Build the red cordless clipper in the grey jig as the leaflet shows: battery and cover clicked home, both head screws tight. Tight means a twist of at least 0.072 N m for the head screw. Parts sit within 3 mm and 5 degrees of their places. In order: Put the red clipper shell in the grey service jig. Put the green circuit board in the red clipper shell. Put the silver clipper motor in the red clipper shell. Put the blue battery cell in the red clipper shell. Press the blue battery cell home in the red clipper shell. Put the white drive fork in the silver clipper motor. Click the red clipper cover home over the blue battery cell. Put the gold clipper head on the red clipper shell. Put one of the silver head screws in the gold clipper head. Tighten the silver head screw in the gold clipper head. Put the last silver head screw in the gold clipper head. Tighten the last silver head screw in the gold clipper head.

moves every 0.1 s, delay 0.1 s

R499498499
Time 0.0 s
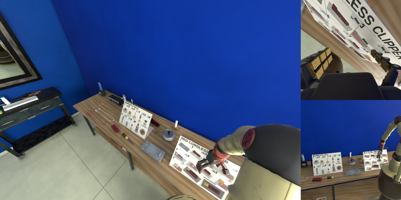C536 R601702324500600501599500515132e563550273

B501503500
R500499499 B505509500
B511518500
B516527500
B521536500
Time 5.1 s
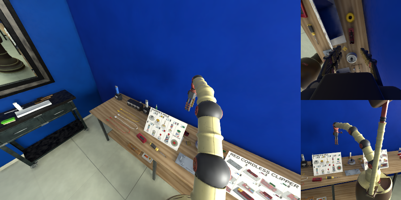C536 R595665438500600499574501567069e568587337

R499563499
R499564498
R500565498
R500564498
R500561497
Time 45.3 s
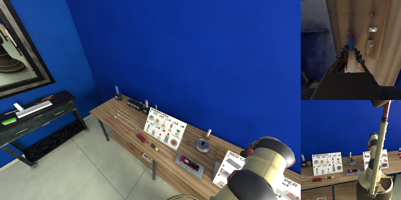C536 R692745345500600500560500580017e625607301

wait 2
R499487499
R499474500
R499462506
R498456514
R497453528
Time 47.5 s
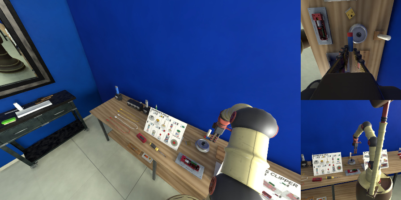C536 R628696373501600500559499581017e579563301

R458523458
R465527454
R469531453
R472533454500499501500
R476537460
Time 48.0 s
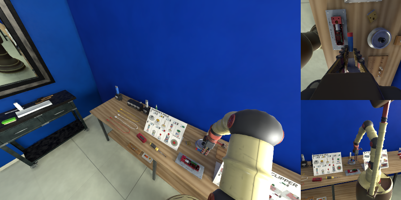C536 R609709353501600500559499581017e573560295

R481539468
R489539481
R496536493
R499527498
R499518499
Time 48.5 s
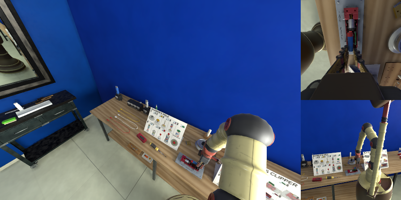C536 R601731340500600500558500581017e576568300

R499507499
hold
R499498498
hold
hold
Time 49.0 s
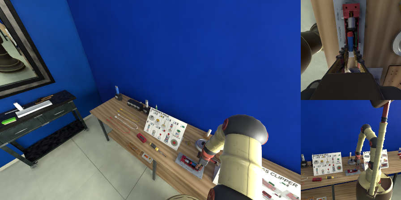C536 R601736340500600500558500582017e578572302

hold
R500498500
hold
hold
hold
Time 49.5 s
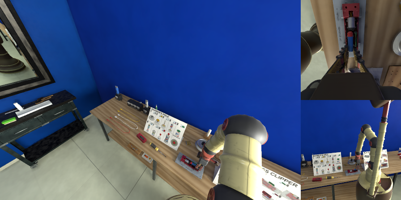C536 R601736340500600500558500581017e578572302

R499501499
R500503499
R500504499
R499504499
R499503499
hold
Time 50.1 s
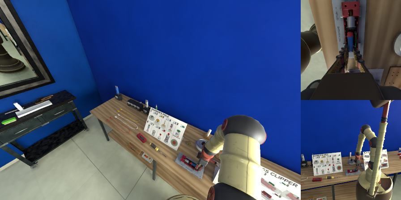C536 R601739340500600500558500581017e579574304

hold
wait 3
R499498498
hold
hold
hold
